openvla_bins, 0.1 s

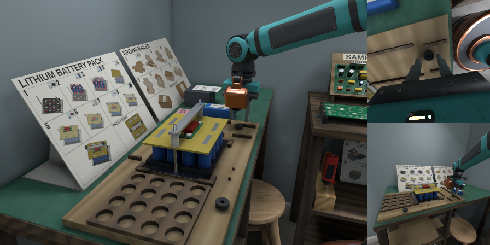R 185 -19 964, 1 92 38, 94 12 -32, 39. Camera 1217, -1 -92 -38

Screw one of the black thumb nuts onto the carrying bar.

128 133 130 128 128 128 91
